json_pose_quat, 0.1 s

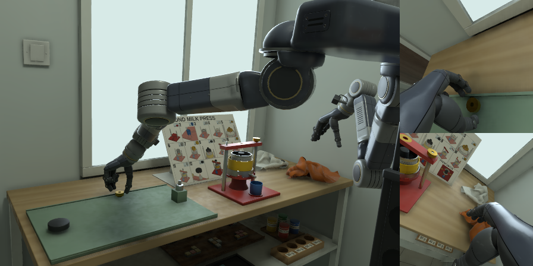R 415 -347 222, 0 0 -100, 100 1 0, 96, tips 15 -12 123, 21 106 124, 4 106 125, -13 107 122, -28 104 102. L 663 390 41, 0 0 -100, -80 -60 0, 45, tips 15 -17 124, 24 -77 126, 6 -77 126, -10 -40 66, -21 -39 60. Base. Camera -409 696 452, 85 -49 -18, -49 -87 6
{"right": {"position": [0.415, -0.347, 0.222], "rotation": [0.001, -0.704, -0.710, 0.000], "gripper": 0.096, "thumb": [0.015, -0.012, 0.123], "index": [0.021, 0.106, 0.124], "middle": [0.004, 0.106, 0.125], "ring": [-0.013, 0.107, 0.122], "little": [-0.028, 0.104, 0.102]}, "left": {"position": [0.663, 0.390, 0.041], "rotation": [0.000, -0.895, 0.447, 0.000], "gripper": 0.045, "thumb": [0.015, -0.017, 0.124], "index": [0.024, -0.077, 0.126], "middle": [0.006, -0.077, 0.126], "ring": [-0.010, -0.040, 0.066], "little": [-0.021, -0.039, 0.060]}, "base": [0.000, 0.000, 0.000]}

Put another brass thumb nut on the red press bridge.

{"left": {"position": [0.664, 0.389, 0.028], "rotation": [0.000, -0.894, 0.447, 0.000], "gripper": 0.044, "little": [-0.021, -0.039, 0.059]}}
